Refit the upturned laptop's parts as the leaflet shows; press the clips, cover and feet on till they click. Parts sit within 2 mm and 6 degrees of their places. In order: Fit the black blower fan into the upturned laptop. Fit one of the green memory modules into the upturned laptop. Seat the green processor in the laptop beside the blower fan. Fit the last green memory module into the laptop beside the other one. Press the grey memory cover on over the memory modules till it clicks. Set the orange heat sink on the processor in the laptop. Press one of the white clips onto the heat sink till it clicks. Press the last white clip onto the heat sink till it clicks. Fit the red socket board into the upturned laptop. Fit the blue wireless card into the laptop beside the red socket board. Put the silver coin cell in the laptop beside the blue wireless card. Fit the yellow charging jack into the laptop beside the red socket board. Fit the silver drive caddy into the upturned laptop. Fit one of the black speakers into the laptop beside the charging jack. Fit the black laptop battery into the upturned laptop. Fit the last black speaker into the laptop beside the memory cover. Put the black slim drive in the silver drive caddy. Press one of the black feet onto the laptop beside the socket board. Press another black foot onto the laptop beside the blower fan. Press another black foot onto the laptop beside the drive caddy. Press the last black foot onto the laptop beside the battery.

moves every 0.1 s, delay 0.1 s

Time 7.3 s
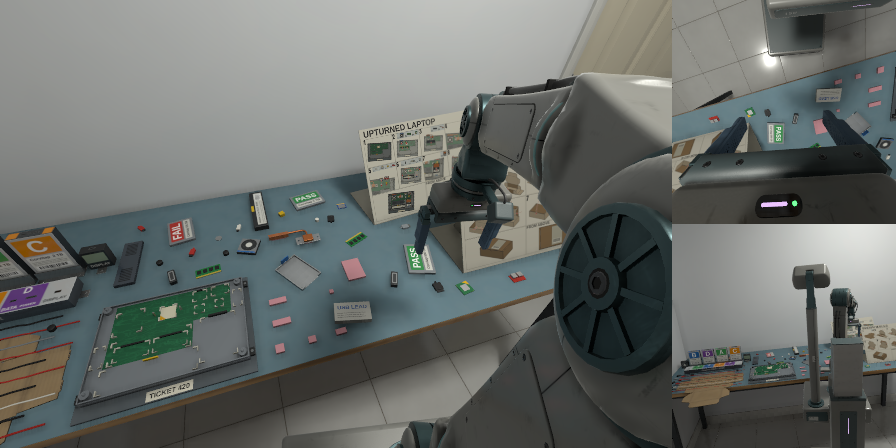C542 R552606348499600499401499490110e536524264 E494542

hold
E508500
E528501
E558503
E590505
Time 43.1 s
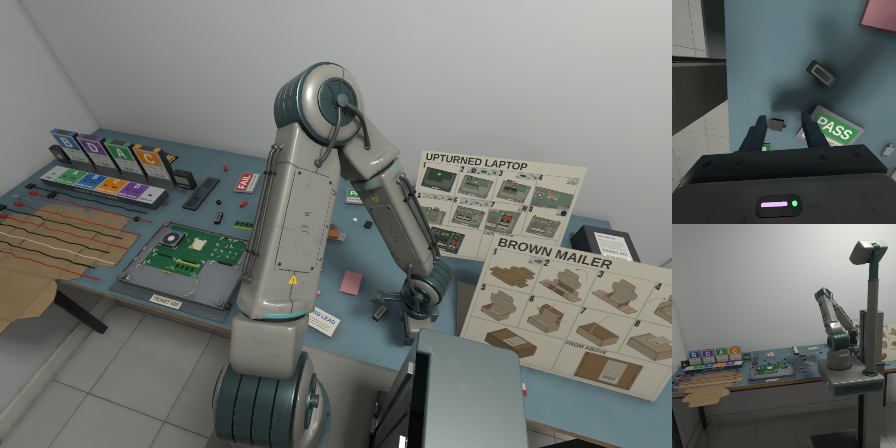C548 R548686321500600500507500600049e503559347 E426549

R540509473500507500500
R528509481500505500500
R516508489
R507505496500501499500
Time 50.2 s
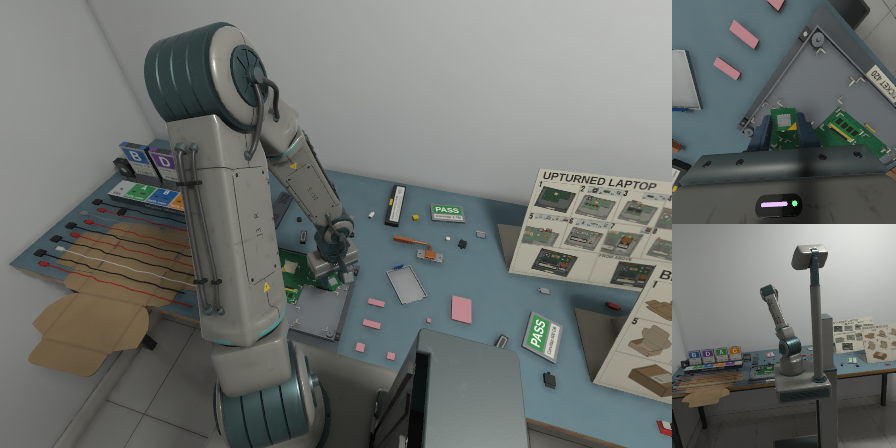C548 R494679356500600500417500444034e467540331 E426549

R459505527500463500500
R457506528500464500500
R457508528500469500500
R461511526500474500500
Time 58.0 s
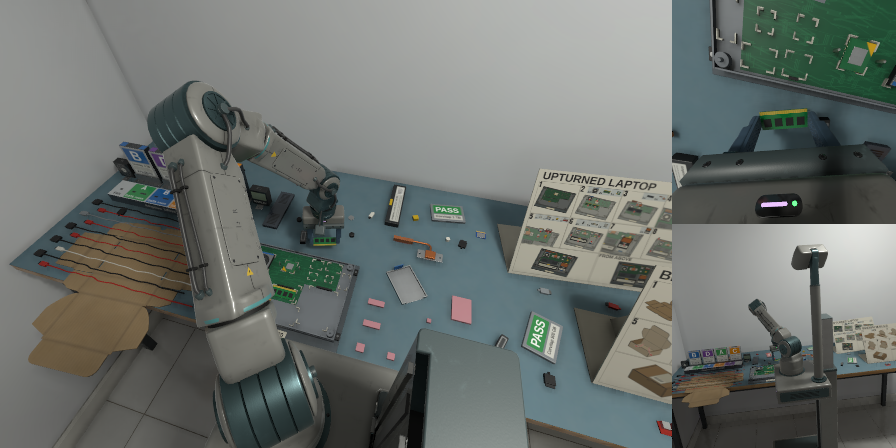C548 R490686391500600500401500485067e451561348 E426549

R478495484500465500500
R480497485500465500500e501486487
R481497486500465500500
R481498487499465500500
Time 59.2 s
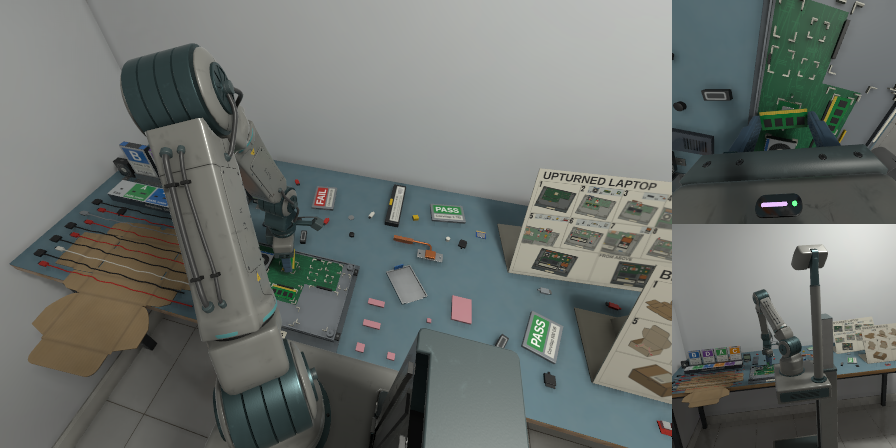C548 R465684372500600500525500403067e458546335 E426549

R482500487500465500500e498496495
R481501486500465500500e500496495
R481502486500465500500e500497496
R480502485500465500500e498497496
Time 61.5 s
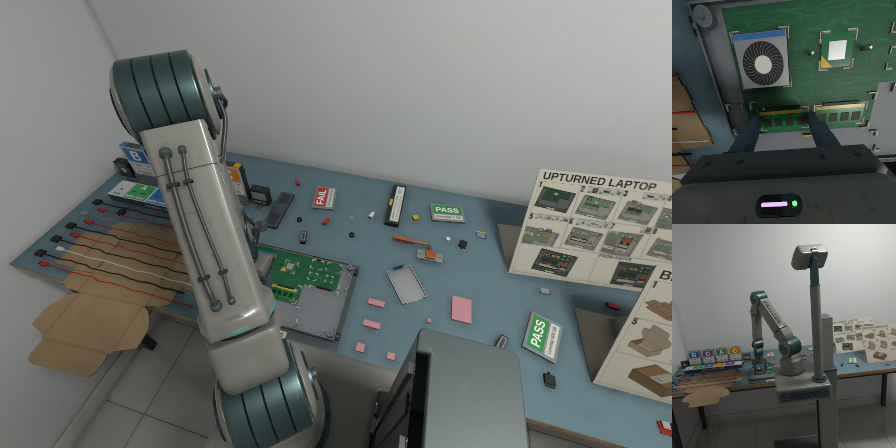C548 R446691358500600499596500473067e453547336 E426549

hold
R500501500500500500510
R500501500500500500504
hold
hold
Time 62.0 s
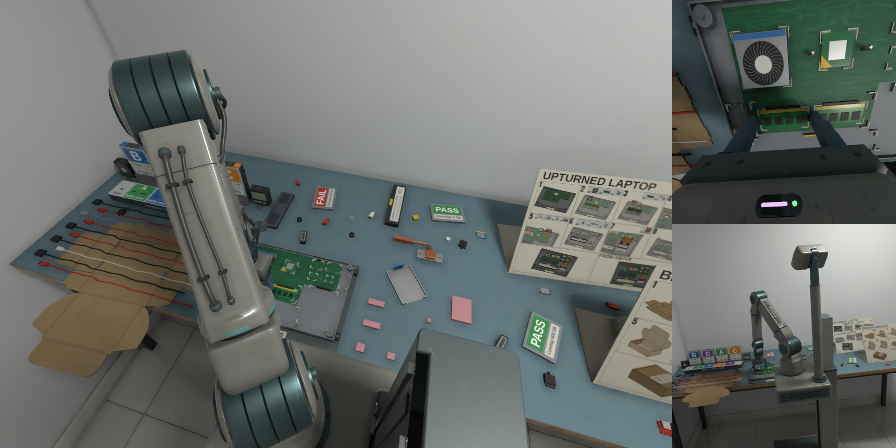C548 R446691358500600499596500473071e453547336 E426549

hold
hold
R500491500
R500479501
R501461504e515475472
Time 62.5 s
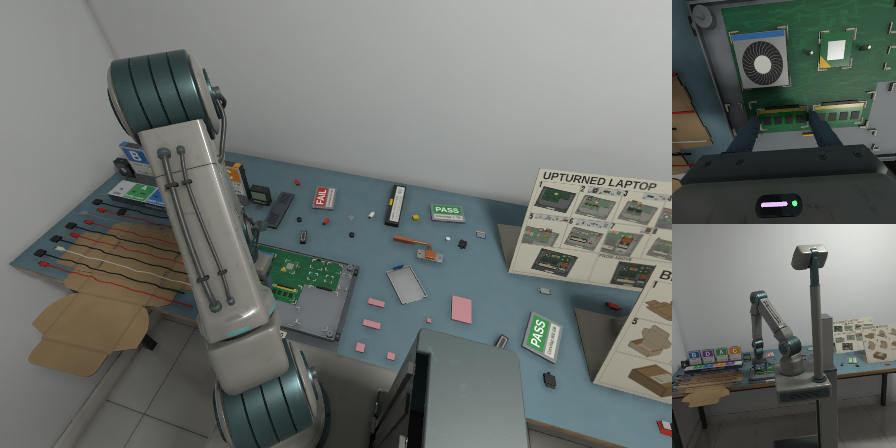C548 R446688358500600499596500473071e454544332 E426549

R501449510500501500500
R503444521500503500500
R505445530500504500493
R506451540499506500500
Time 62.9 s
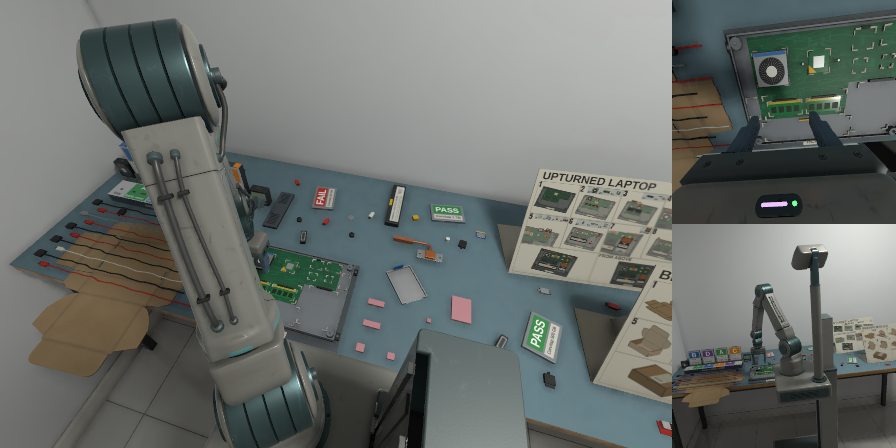C548 R447667365500600500595500470070e462533318 E426549

R507459548499509500500
R508470556500511500500
R509479560500512500500
R509489562500514500500
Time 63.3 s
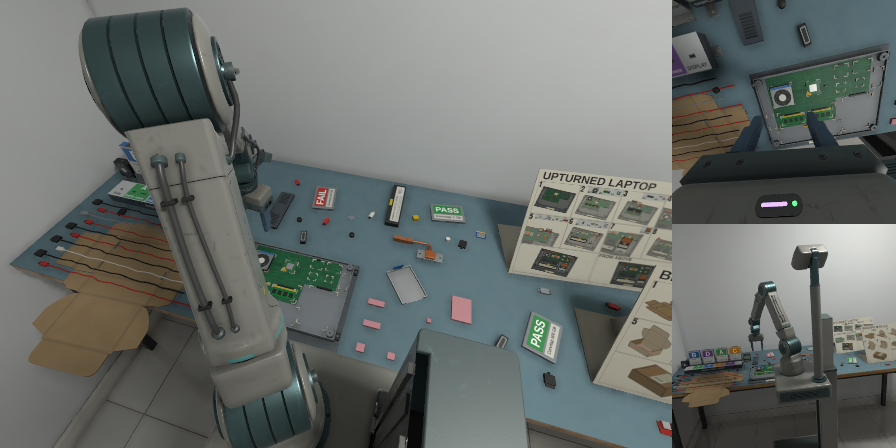C548 R450651386499600499591500458064e464536323 E426549

R509496563500514500500
R509500564500514500500
R509500563501513500500e494535540
R508500558501511500500
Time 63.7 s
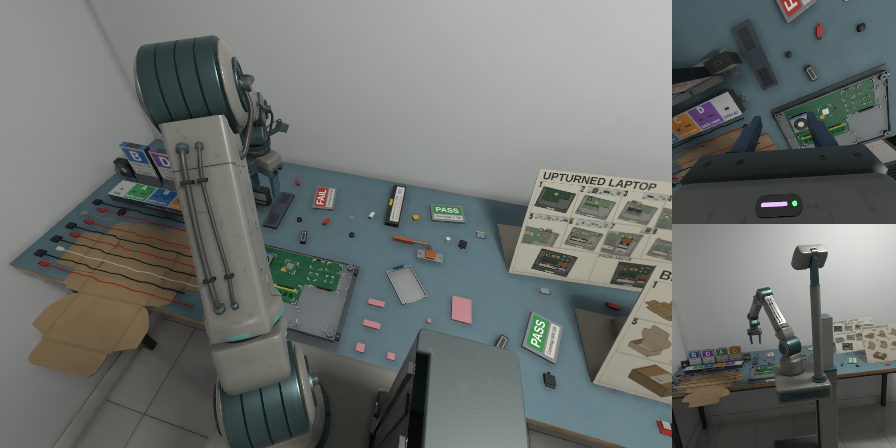C548 R454649414499600498580500439064e462549340 E426549

R506500551501508500500
R506500538501505500500
R504500524501503500500
R501499510
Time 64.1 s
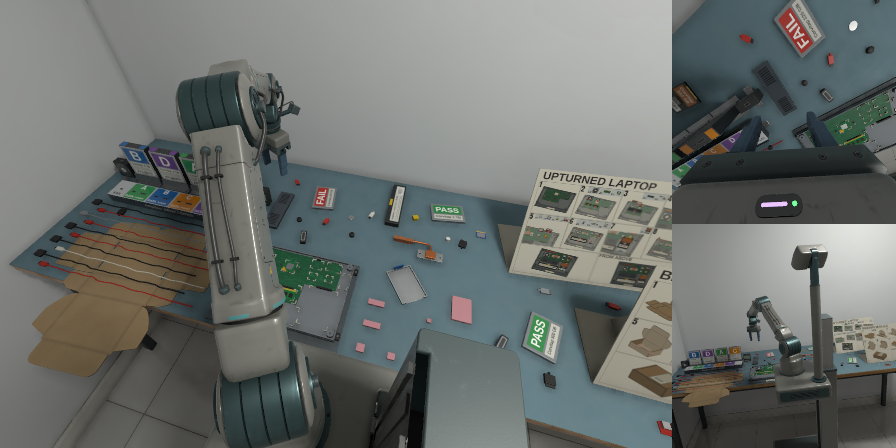C548 R456649433499600499573500431064e462561351 E426549

hold
hold
hold
hold
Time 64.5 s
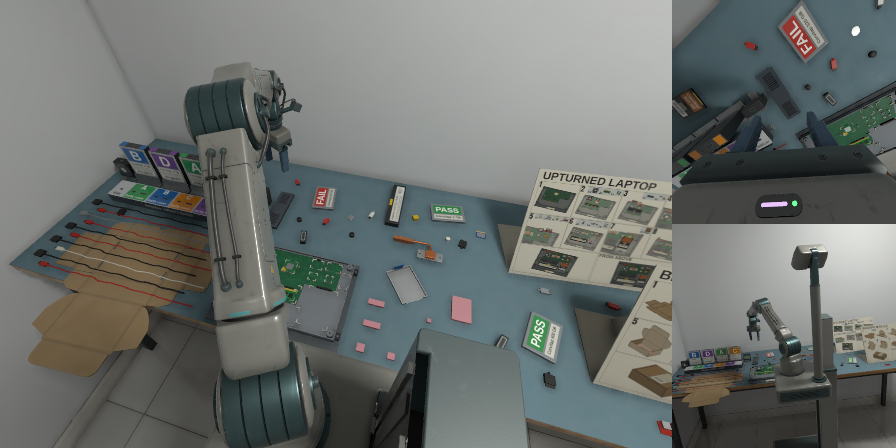C548 R456649435499600499572500431064e462562352 E426549

R497500499500494500500
R494500497500488500500
R491501495500481500500
R491506494500477500500
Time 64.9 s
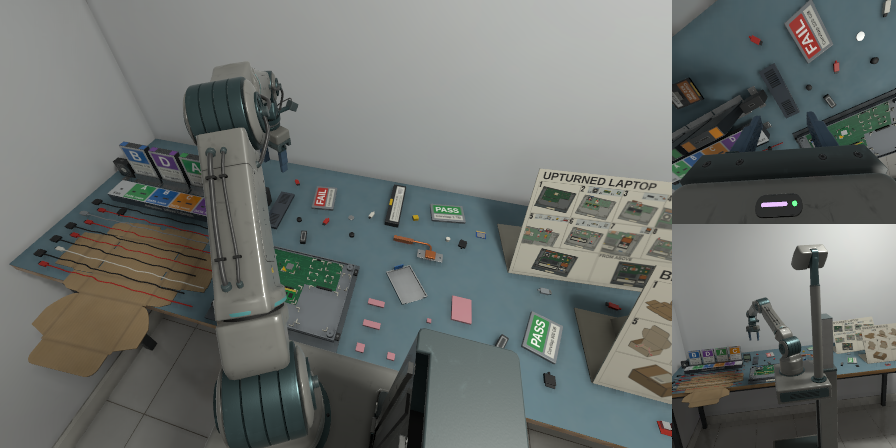C548 R454649434499600499583500444064e462561351 E426549

R491522495500478500500
R493540496500481499500
R494555497500487500500
R496561498500492500500
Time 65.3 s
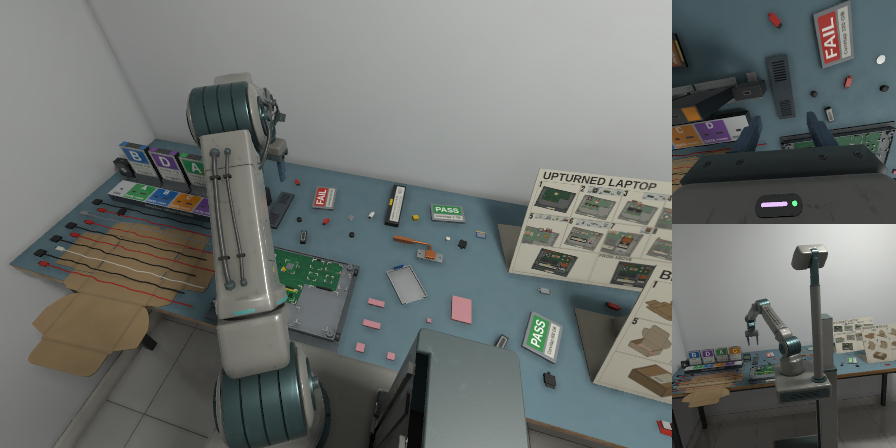C548 R451668432500600499595500470064e462565354 E426549

R498559499500496500500
R499552500
R499538500e495521510
R499524500501499500500
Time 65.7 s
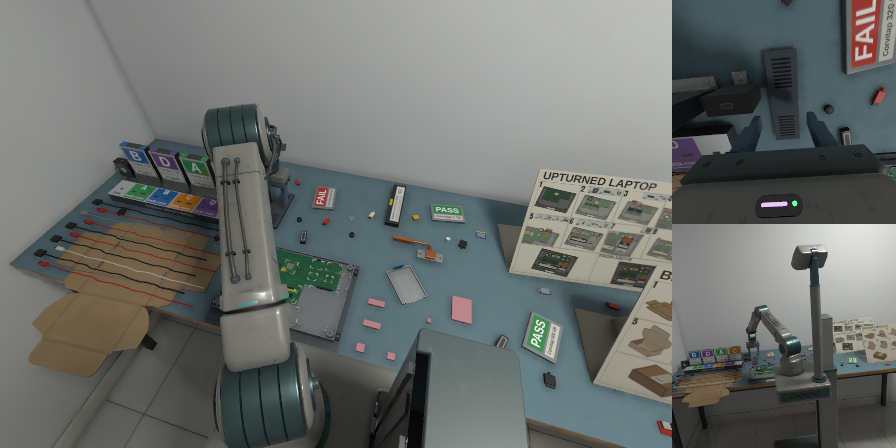C548 R450688431500600499596500473064e461577361 E426549

R499510500
R501503499
hold
hold
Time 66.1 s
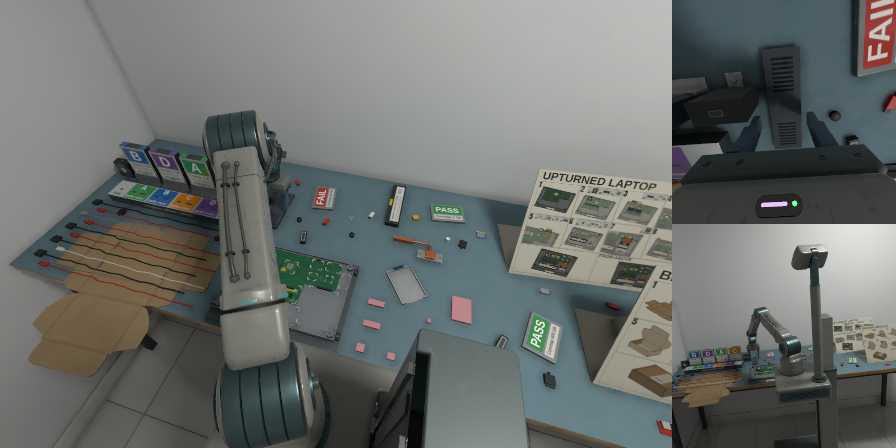C548 R450690431500600499596500473064e460578361 E426549

hold
R500506500500501501500
R500512499500502501500
R500513499
R499510500
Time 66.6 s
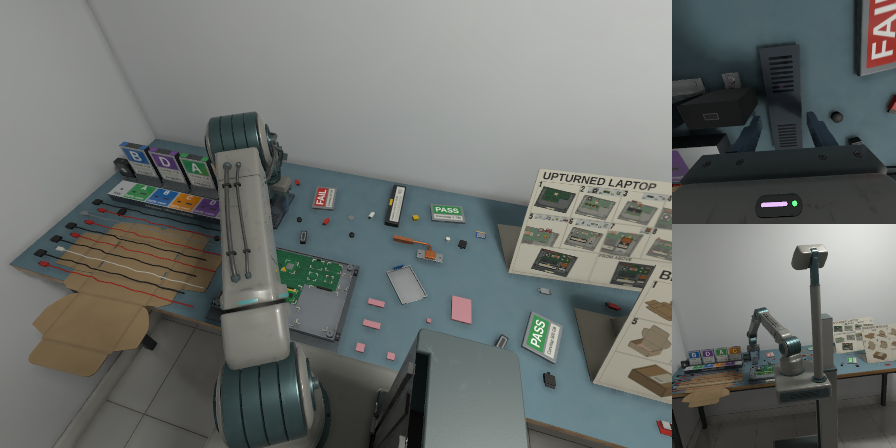C548 R450693431499600499596501472064e460581362 E426549

R499505500
R500502500
hold
R500500500500500500460
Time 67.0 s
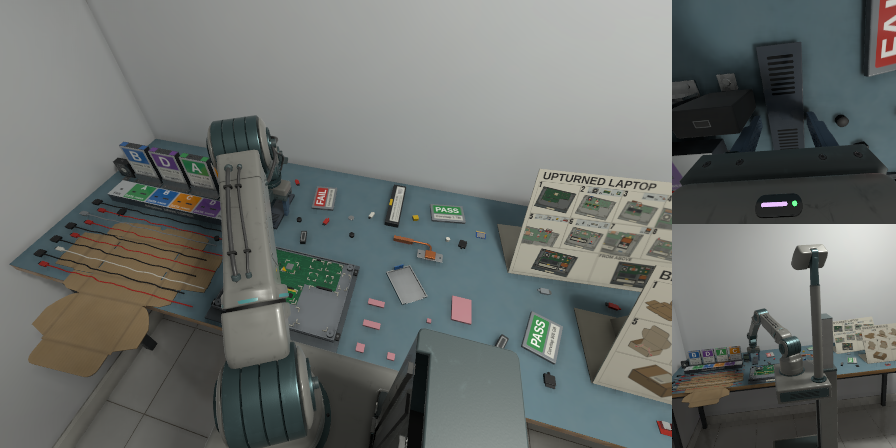C548 R450695431499600499596501472064e460582363 E426549

R500500500500500500460
R500500500500500500460
R500500500500500500490
R500500500500500500490
R500500500500500500490
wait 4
R500491500
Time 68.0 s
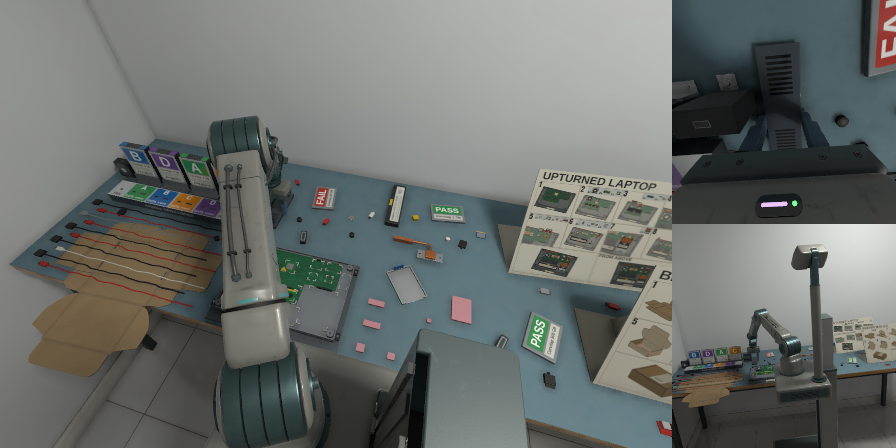C548 R450695431499600499596501472049e460582363 E426549

R500482498
R500477491500503500500
R501478480499508500500
R501481464500517500500
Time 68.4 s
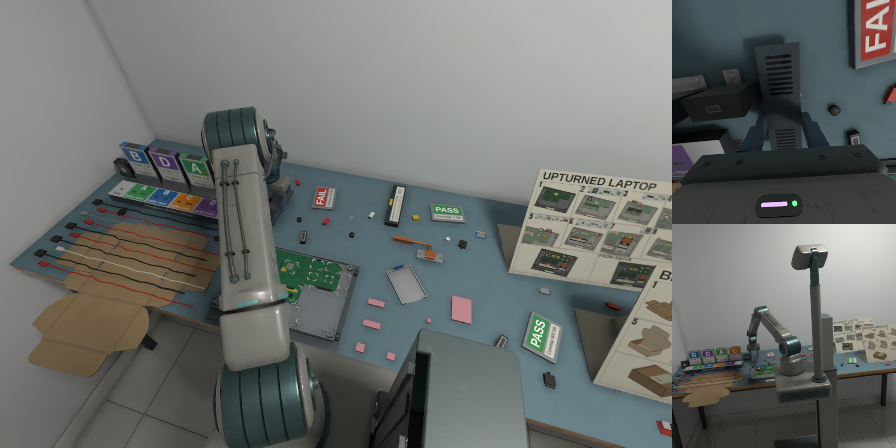C548 R450687427499600499594501466049e460573359 E426549

R502485450500526500500
R502490445500532500500e485463470
R502494447499534500500
R501497450499535500500
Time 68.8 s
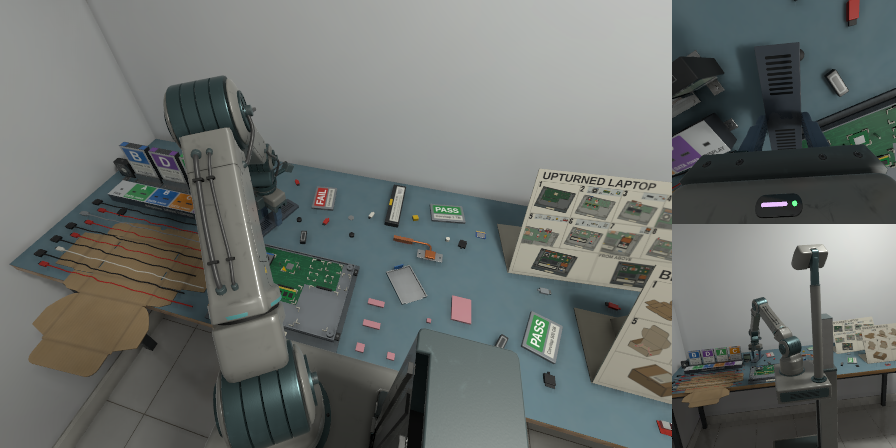C548 R451682405499600500570501429049e456557346 E426549

R502499451499536500500
R502500452499536499500
R501501452499535499500
R501502449500535500500
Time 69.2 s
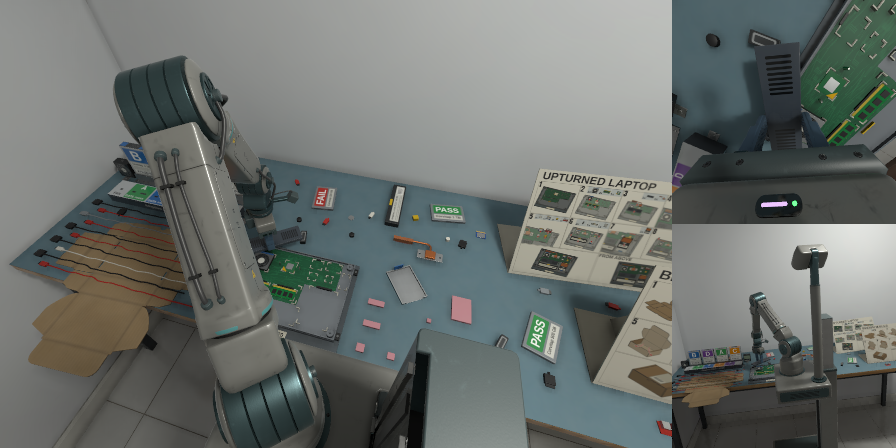C548 R452682384500600500523500403049e451549336 E426549

R502504446500535500500
R502505448499530500500
R502507455499523500500e496493487
R501508469499514500500
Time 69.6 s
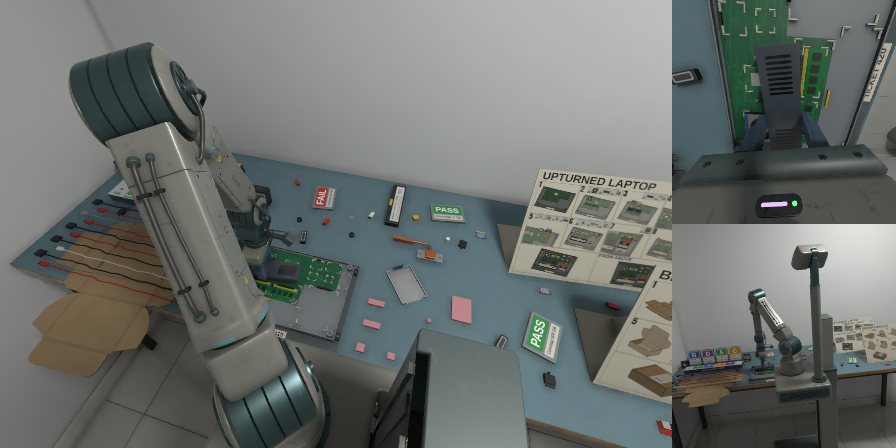C548 R453684362500600500479500402049e449543328 E426549

R501508482499507500500
R500505493
R500502498
hold
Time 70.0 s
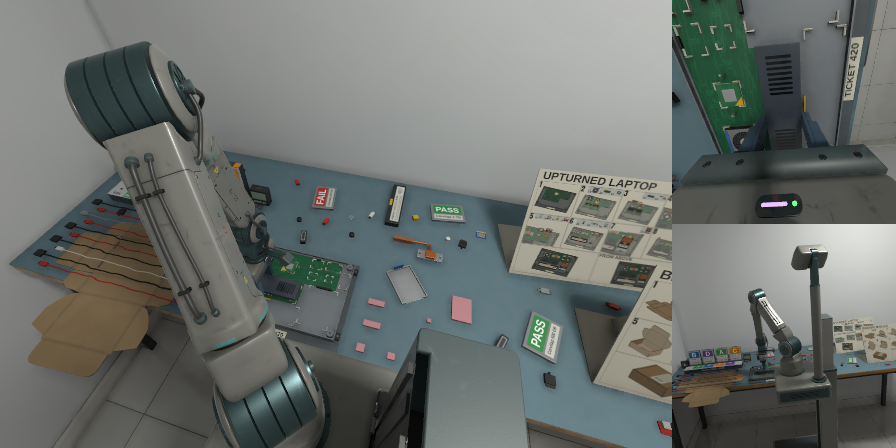C548 R453686357500600499472499404049e449544329 E426549

hold
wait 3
R499505501
R499509501
R499510501
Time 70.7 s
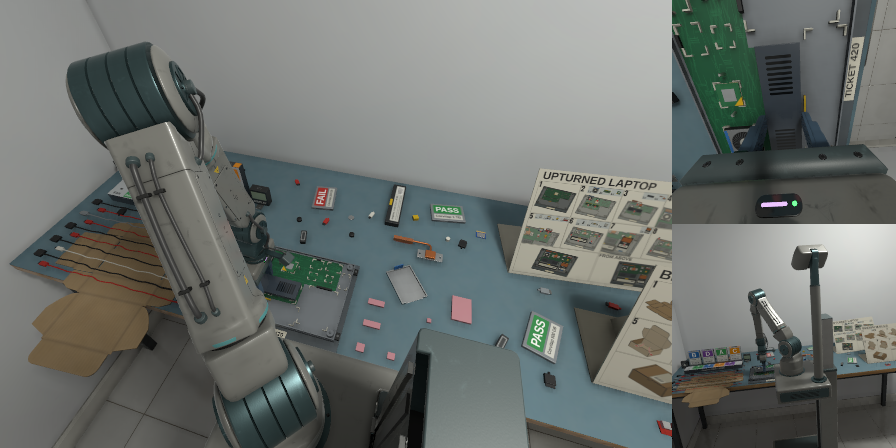C548 R453687357500600499473499404049e449545331 E426549

R500508500
R500505500
hold
hold
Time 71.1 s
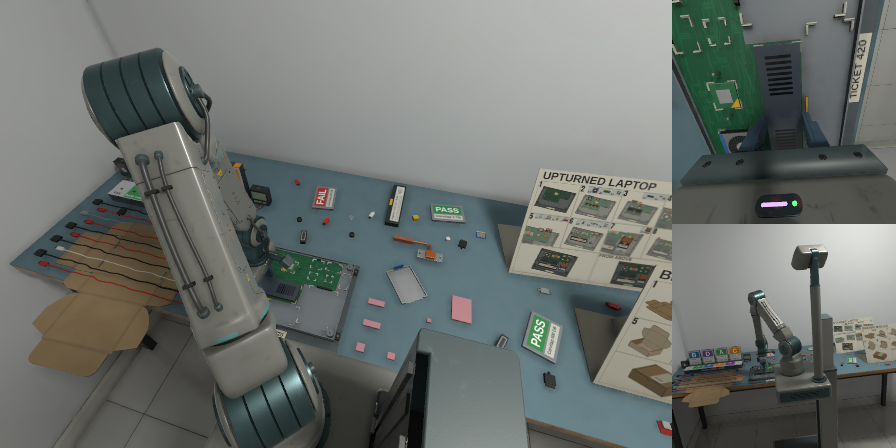C548 R453690357500600499473499404049e450546333 E426549

hold
R501504500
R501506500
R501508500
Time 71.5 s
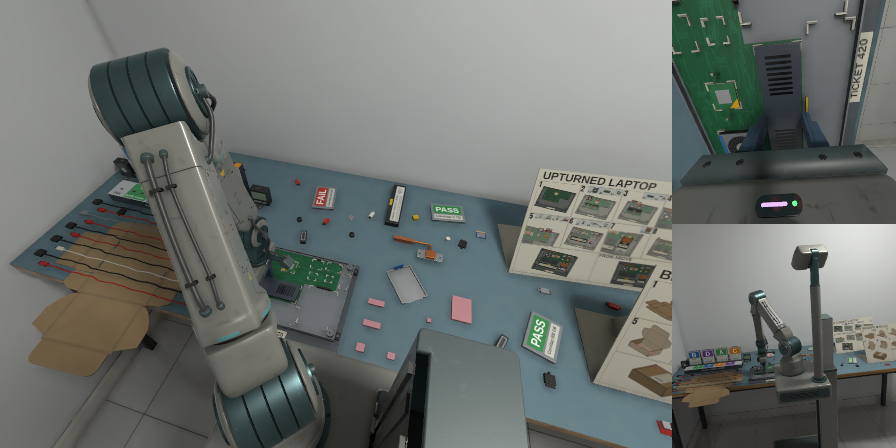C548 R453690358499600499473499404049e450546333 E426549

R501510500
hold
hold
hold
R501505500
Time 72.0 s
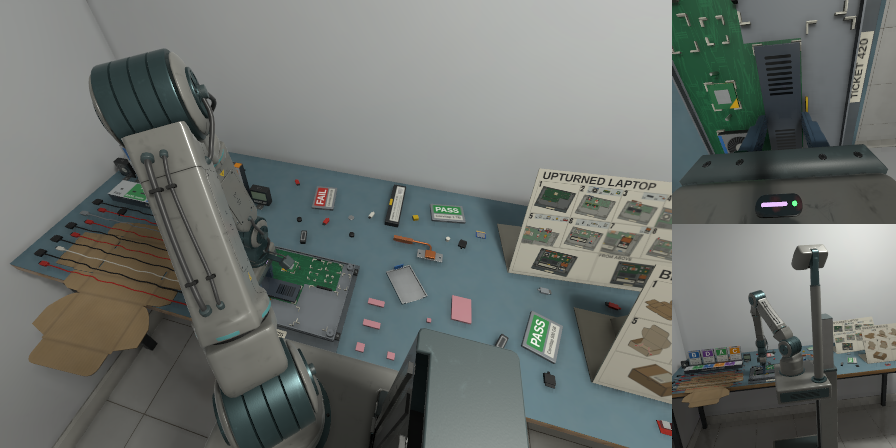C548 R453690358500600499473499404049e450547334 E426549

R501501500
R501500500
R501499500
R501498501
hold
hold
R500500500500500500500
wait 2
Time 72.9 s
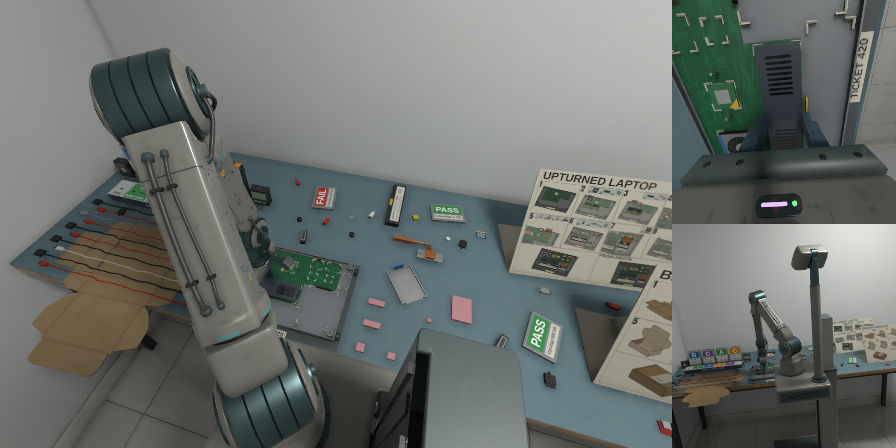C548 R453690357499600499473499404049e450546333 E426549

hold
R500500500500500500510
R500500500500500500506
hold
hold
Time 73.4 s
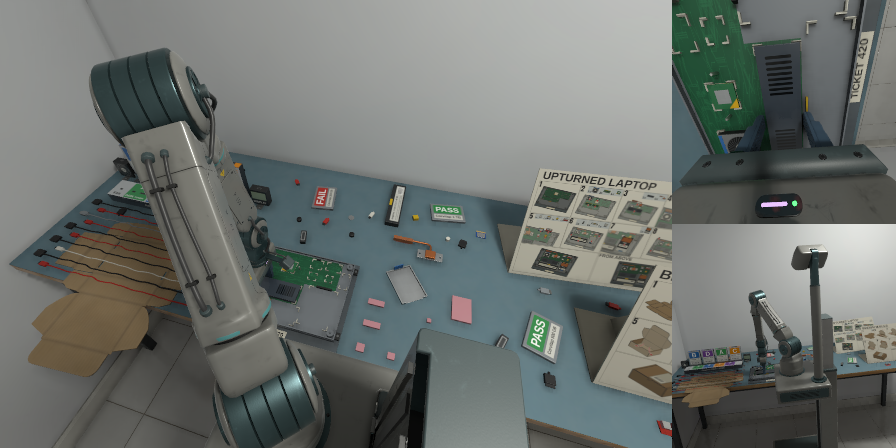C548 R453690357499600499473499404055e450546333 E426549

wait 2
R501492500
R504486501
R515485503500503499500
R528488507500507499500
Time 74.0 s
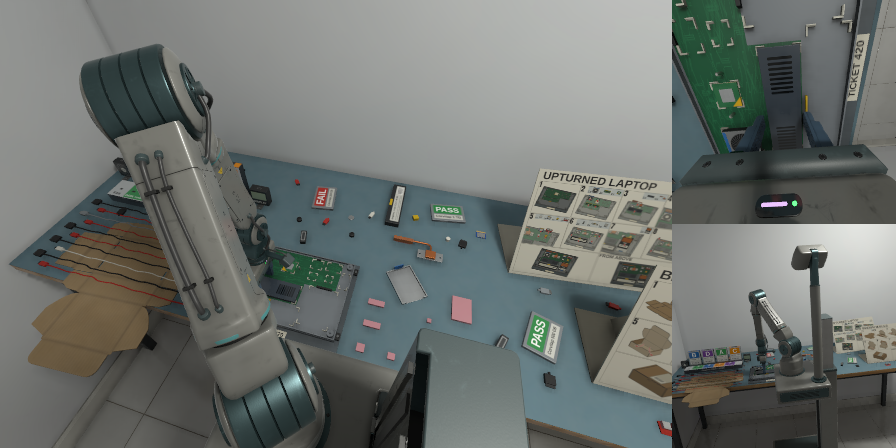C548 R454686358500600499472499404055e451543330 E426549

R542491511500511500500
R553493513500515500488
R558494513500519500500
R558495513500522500500
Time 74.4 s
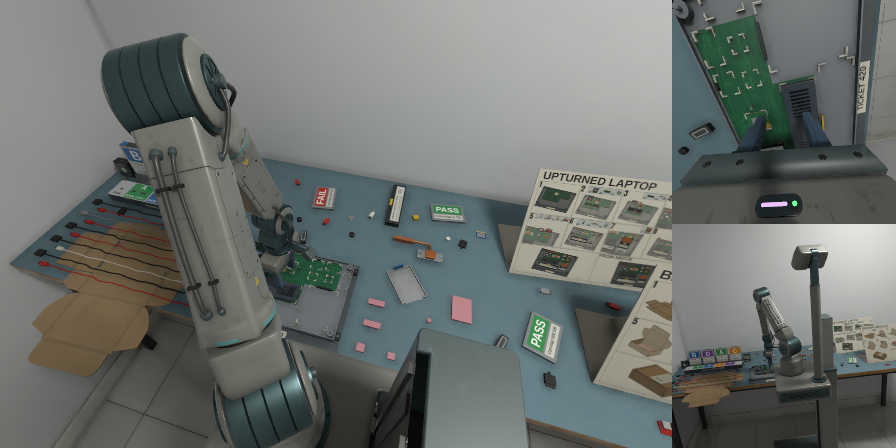C548 R473682362500600499454499411043e462542332 E426549

R559497514500524500500e521506513
R559498514500525500500
R558499514500526499500
R558499514500527499500
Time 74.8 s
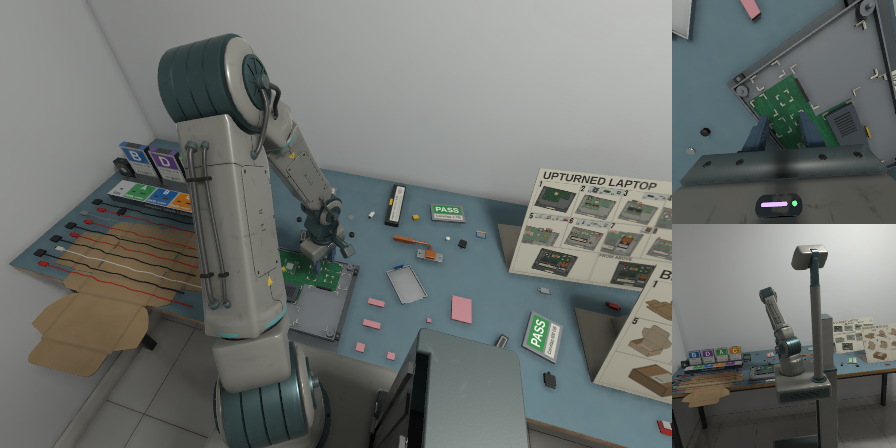C548 R502681369499600499422499437043e472545338 E426549

R558499513500527500500
R558500513500527500500
R558501514500527500500
R557502514500526500500
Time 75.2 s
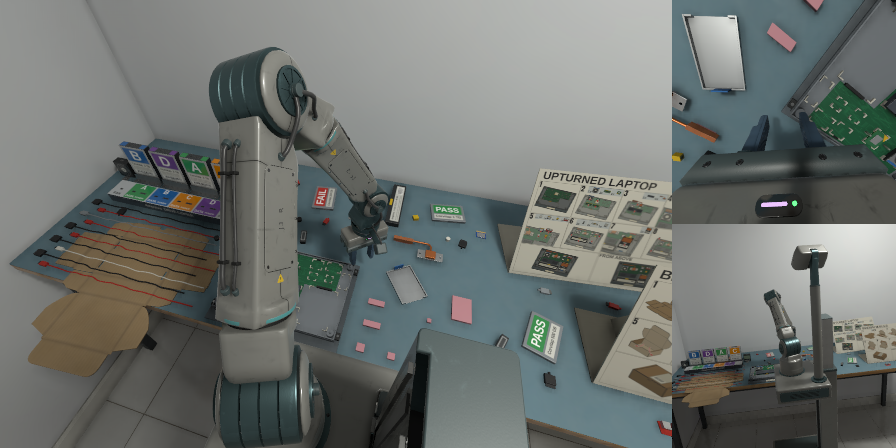C548 R524681375499600499405499469043e481553346 E426549

R558503514500525499500e522526520
R558504513500524499500e524529520
R557506514501522500500e528531517
R556508514501519500500e531531514
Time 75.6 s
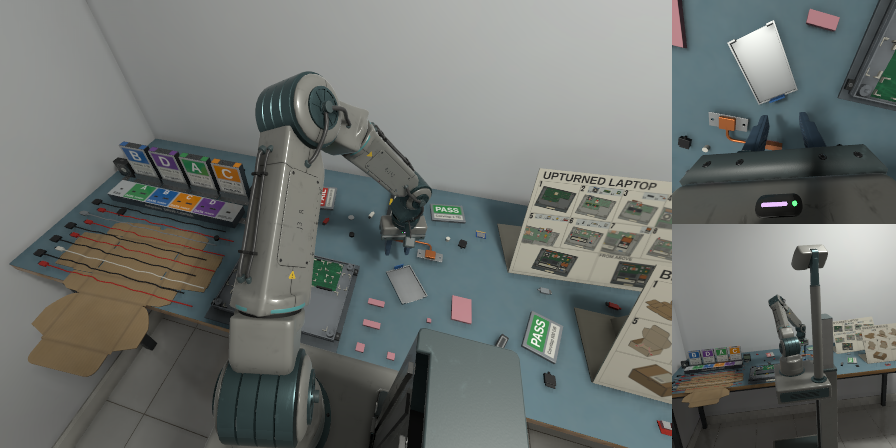C548 R549682381499600499400499506043e493566355 E426549

R550509512500515499500
R542510510500511499500
R528511506500507500500
R516510503501504500500
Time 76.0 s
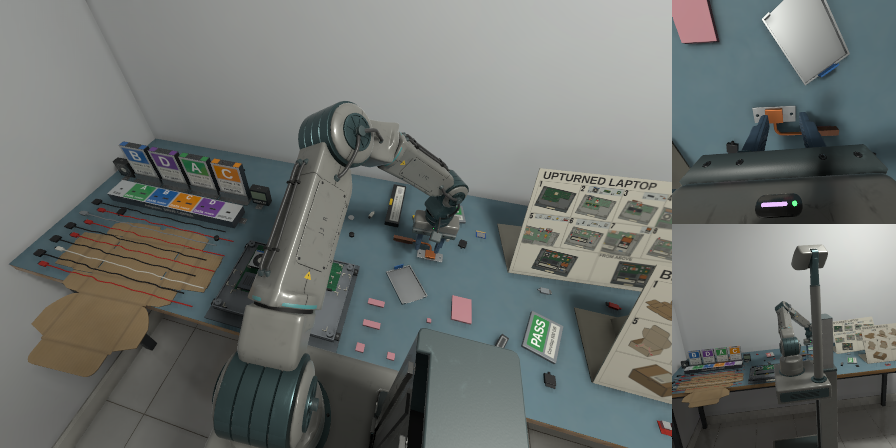C548 R569687386499600499404499527043e504578358 E426549

R506505502
R501501501
hold
hold
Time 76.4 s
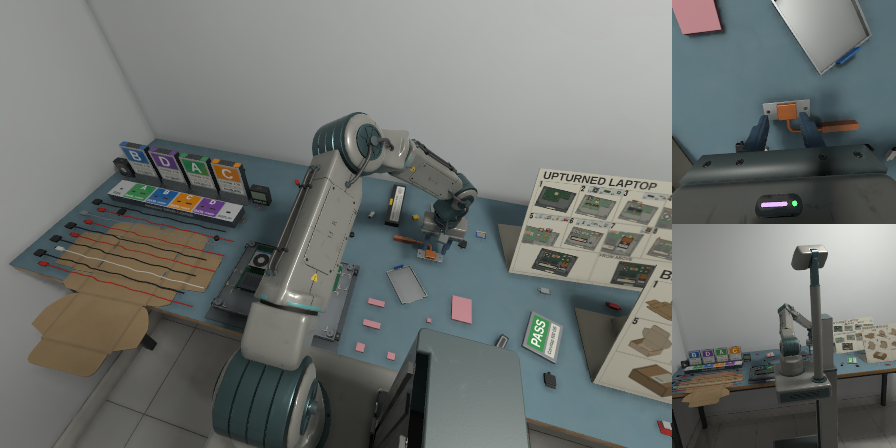C548 R572689386499600500404499529043e506579359 E426549

hold
R497505498
R494510497499499500500
R495511498
R498510500
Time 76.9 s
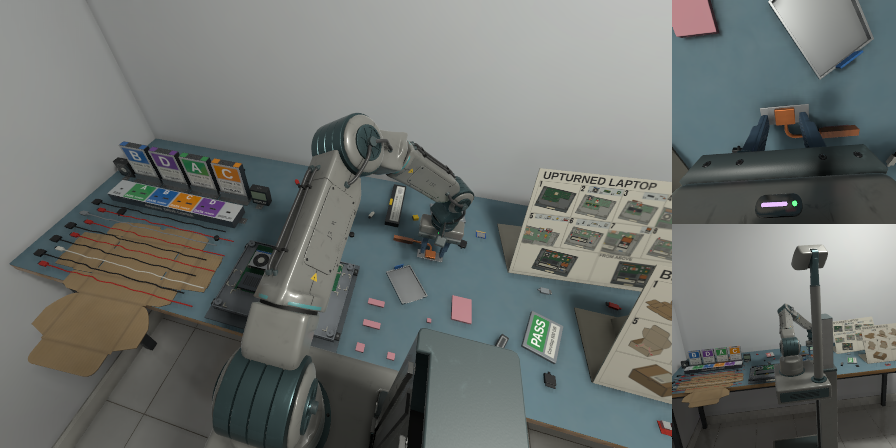C548 R570692386499600499404499528043e506580359 E426549

R500506500
hold
hold
R500500500500500499478
hold
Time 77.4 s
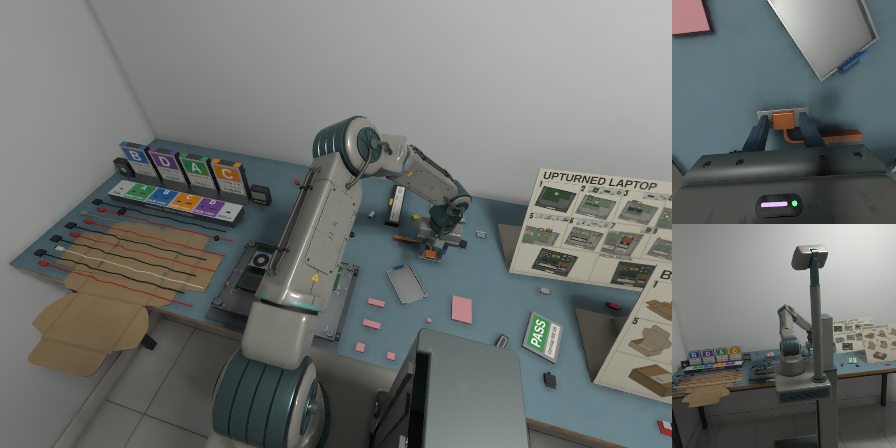C548 R570693386499600499404500528043e506581360 E426549

hold
hold
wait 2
R500491500500500500490
R498483499
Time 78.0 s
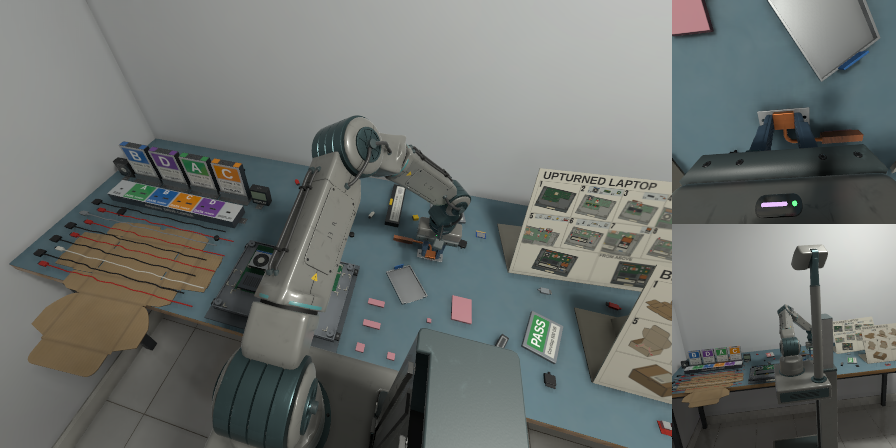C548 R570693386500600499404500528029e505580359 E426549

R486480498
R471482497
R455484495e465475495
R444488493e458473493
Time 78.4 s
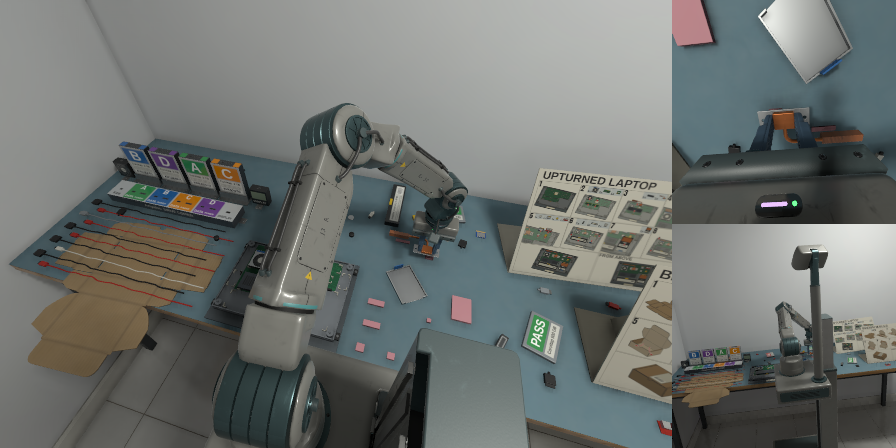C548 R562685385500600499404500528029e495571357 E426549

R438492493e457474490
R436494493500500501500e458477488
R436496493e459480487
R437497493e460482486
